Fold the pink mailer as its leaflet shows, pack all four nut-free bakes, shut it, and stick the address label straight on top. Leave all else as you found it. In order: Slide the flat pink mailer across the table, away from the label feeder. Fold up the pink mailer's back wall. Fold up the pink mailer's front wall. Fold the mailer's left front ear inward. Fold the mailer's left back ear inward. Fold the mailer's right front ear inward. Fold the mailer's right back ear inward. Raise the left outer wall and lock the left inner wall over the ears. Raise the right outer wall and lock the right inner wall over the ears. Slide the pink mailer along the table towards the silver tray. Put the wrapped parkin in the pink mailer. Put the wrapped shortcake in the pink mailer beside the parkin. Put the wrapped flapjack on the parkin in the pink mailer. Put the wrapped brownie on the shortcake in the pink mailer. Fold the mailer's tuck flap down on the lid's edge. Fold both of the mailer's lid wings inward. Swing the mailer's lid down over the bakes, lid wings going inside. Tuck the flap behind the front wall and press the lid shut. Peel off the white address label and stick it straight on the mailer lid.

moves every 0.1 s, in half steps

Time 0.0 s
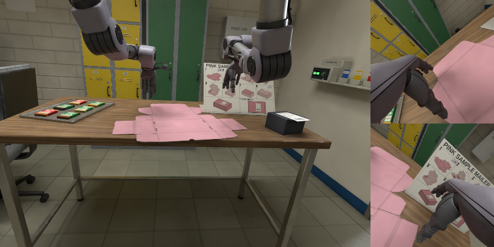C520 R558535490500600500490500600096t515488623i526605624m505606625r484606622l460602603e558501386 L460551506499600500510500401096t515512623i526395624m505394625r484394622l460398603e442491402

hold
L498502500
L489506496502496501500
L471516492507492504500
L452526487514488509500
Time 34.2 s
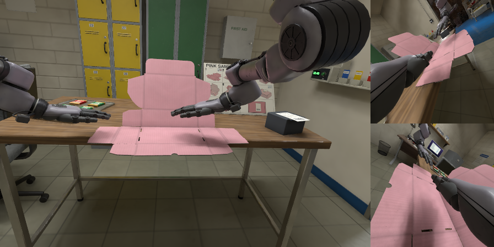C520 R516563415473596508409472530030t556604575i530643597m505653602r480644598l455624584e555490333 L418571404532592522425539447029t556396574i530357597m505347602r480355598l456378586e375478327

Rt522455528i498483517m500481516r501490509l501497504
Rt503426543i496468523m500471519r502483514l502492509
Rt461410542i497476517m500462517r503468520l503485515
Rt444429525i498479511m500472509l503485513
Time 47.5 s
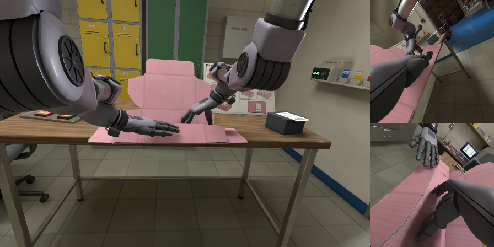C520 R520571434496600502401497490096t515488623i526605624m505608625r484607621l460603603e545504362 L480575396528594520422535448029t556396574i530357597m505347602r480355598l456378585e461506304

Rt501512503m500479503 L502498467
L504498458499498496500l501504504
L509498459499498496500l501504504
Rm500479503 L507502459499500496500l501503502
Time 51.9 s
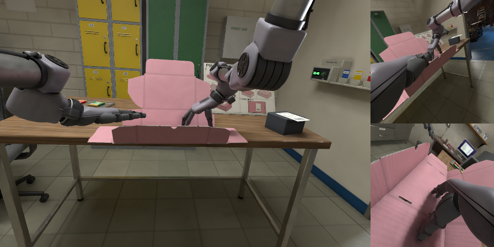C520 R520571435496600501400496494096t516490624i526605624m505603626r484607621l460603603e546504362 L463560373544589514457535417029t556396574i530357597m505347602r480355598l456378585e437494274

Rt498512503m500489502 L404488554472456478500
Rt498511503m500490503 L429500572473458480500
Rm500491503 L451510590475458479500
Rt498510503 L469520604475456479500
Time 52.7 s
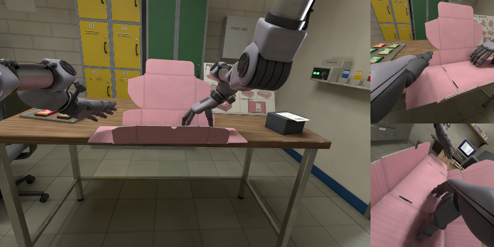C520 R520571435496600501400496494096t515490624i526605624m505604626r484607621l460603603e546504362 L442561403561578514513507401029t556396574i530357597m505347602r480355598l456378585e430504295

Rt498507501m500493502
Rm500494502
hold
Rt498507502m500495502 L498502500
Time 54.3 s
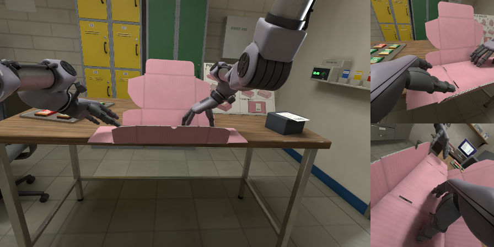C520 R520571435497600501400497494096t515489623i526605624m505604625r484607621l460603603e546504362 L442561404560579514514508401091t538492626i527389622m505384624r483384619l459391599e430504296

Rm500501502 Lt465531499m500512502r501512504l501505504
Lt485516495m500507501r501508502l501505503
Rt498501500 Lt489512496
Rm500502501 L512506505t495497500i499507501m500504500r500505501l501505503
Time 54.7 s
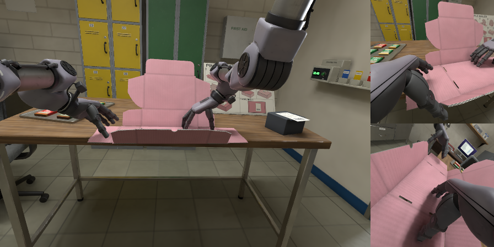C520 R520571435496600501400496494096t515489623i526605624m505604626r484607621l460603603e546504362 L442561404560579514514508401096t513515622i526394624m505394625r484394621l460398603e430504296

Rt498500500 L538516522t500492502m500505500r501506500l501504502
Rm500503501 L557520542t502493503m500505500r501506500
Rm500504501 L553516559t502496502i500502501m500501500r500505500
Rt499500500m500505501 L546510565t503489503i500506501m500502500r501506500l501503502
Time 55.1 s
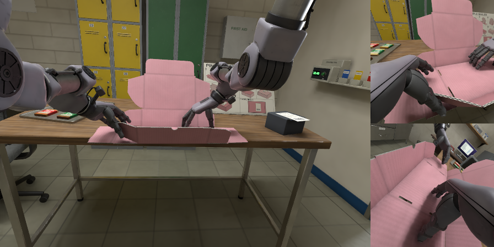C520 R520571435496600501400496494096t514489623i526605624m505604625r484607621l460603603e546504362 L452564413560578514513508401093t514507624i525401626m505398625r485401621l461402605e442507304

L545504559t502481503i499510502m500504501l501504502
Rt500499500m500505501 L550502548t501475503i499512502m500506501
L560500537t501483502i500507501m500504501
Rt500499500m500506501 L553500522t501513497i501491498m500499499r500496500l499498499
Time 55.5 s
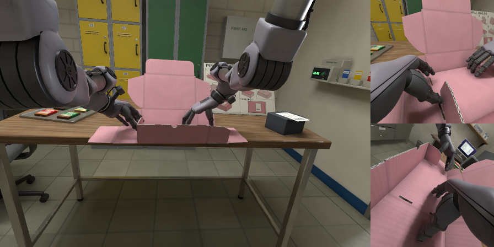C520 R520571435496600501400496494096t514489623i526605624m505604626r484607621l460603603e546504362 L463564423560579514513508401063t514486628i524413627m505403626r485405621l462406607e453508315

Rt500498500 L531500509t501524495
Rm500506500 Lt501526494
Rt500497499m500506500 Lt501517496
Rt500497499 Lt501510497i500499500
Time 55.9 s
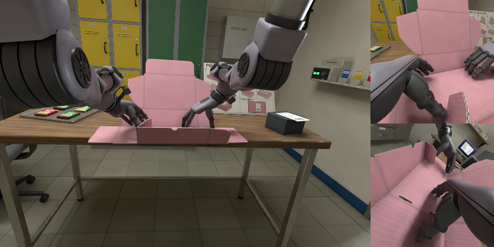C520 R520571436496600501400497494096t515489623i526605624m505605625r484607621l460603603e546504362 L466564424560579514513508401096t515513622i525401625m505401625r485401621l461403606e457508316

hold
Rm500507500 Lt501500499
Rt500497499 L499502494t501498500
Lt501496501
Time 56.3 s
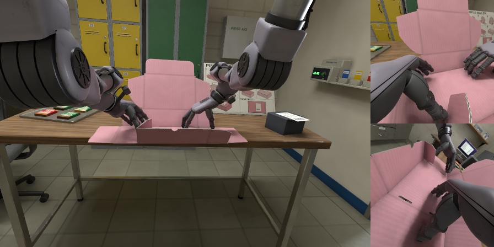C520 R520571436497600501400497494096t515489623i526605624m505606625r484607621l460603603e546504362 L466565423560579514513508401096t515514621i525401625m505401625r485401621l461403606e457508316

Lt501495502
Lt500495502
Rt500498499m500507500 Lt500495502
Lt500495501
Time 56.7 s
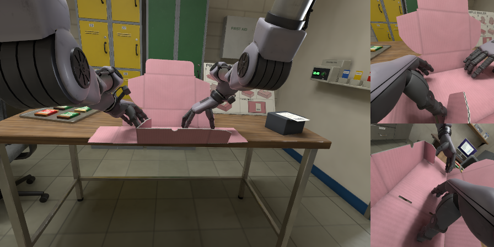C520 R520571436497600501400497494096t515488623i526605624m505606625r484607621l460603603e546504362 L466565423560579514513508401092t515508624i525401625m505401625r485401621l461403606e457508316

Lt500495501
Rt500499500
Rt501500500
Rt500501500
hold
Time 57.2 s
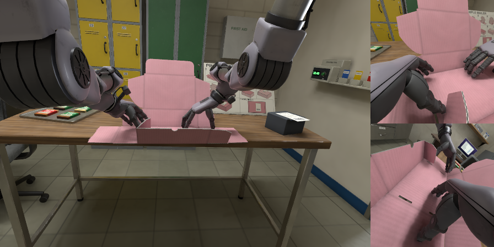C520 R521571436497600501400497494096t515488623i526605624m505607625r484607621l460603603e546504362 L466565423560579514513508401088t515504624i525401625m505401625r485401621l461403606e457508316

Rt501502500
hold
Rt501503501 Lt501500501
Rt501504501
Rm500504500
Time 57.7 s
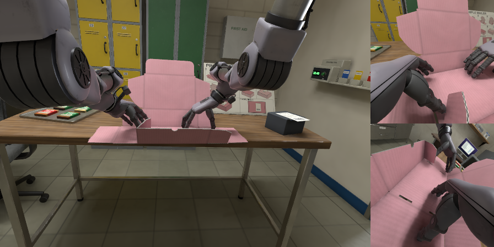C520 R521571436497600501400497494096t516489623i526605624m505608625r484607621l460603603e546504362 L466565423560579514513508401088t515504625i525401625m505401625r485401621l461403606e457508316

hold
Rm500503501 Lt501501499
Rt500503501
Rm500502501 Lt501502499
Rm500502501
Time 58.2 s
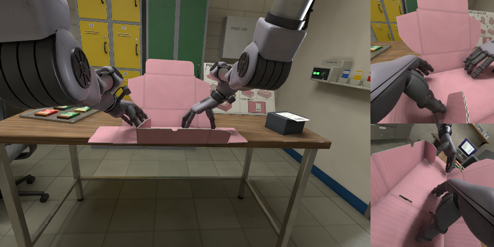C520 R521571436497600501400497494096t516489623i526605624m505608625r484607621l460603603e546504362 L466565423560579514513508401089t515504624i525401625m505401625r485401621l461403606e457508316

R498526490m500502501 Lt501502500
Rt500503501m500502501
hold
Rm500501501 Lt501502499
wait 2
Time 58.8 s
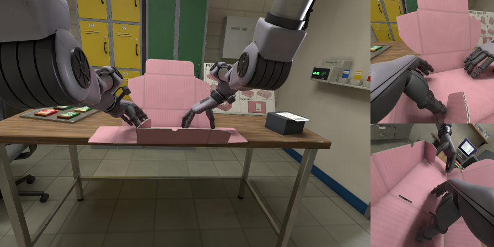C520 R521571436497600501400497494096t515489623i526605624m505607625r484607621l460603603e546504362 L466565423560579514513508401090t516506624i525401625m505401625r485401621l461403606e457508316

Rm500501501 Lt500502500
hold
hold
Rm500500501
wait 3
Rm500500502
hold
Rm500499502
